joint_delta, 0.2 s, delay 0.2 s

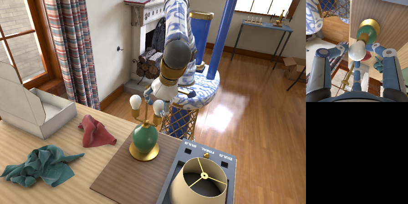R joints 11 35 31 81 -25 90 42, 502 23 294, -29 -24 -93, 91 -36 -20, 48, tips 0 -32 146, 28 16 146, -27 16 147. Torso joints 553. Base. Camera 1039 202 704, -76 -29 -58, -40 91 7

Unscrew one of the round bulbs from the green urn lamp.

R500487512525477482448480t500506499i495496499m507496498
